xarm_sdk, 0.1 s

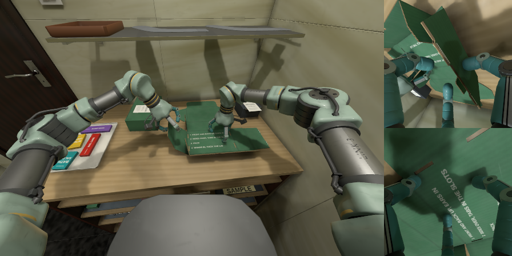R 599 -154 16, 0 1 -100, -57 82 1, 88, tips 0 -55 146, 44 24 145, -45 25 146. L 544 77 113, 5 -47 -88, -8 88 -47, 48, tips 0 32 133, 28 -15 133, -27 -16 133. Base. Head 0 43. Camera 107 1 518, 73 0 -68, 0 -100 0
right.set_servo_cartesian([598.5, -154.3, 16.5, 179.6, 0.2, -145.0])
right.set_gripper_position(527)
right.move_thumb(0.0, -54.7, 146.1)
right.move_index(44.4, 23.8, 145.4)
right.move_middle(-44.7, 24.9, 145.7)
left.set_servo_cartesian([543.6, 76.6, 112.8, -151.9, 0.2, -174.8])
left.set_gripper_position(285)
left.move_thumb(0.0, 32.5, 133.3)
left.move_index(27.6, -15.3, 132.8)
left.move_middle(-27.3, -15.7, 132.5)
base.move(0.0, 0.0, 0.0)
head.move(0.1, 43.0)

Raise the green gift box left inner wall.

right.set_servo_cartesian([596.5, -154.7, 4.6, 180.0, -0.2, -145.0])
right.set_gripper_position(573)
right.move_thumb(0.0, -55.3, 146.3)
right.move_index(48.3, 28.2, 146.5)
right.move_middle(-48.6, 28.0, 146.7)
left.set_servo_cartesian([549.8, 18.0, 137.4, -151.9, 0.1, -174.8])
left.set_gripper_position(283)
left.move_thumb(0.0, 31.5, 132.9)
left.move_index(27.8, -15.5, 132.9)
left.move_middle(-27.8, -16.0, 132.0)
base.move(0.0, -0.1, 0.0)
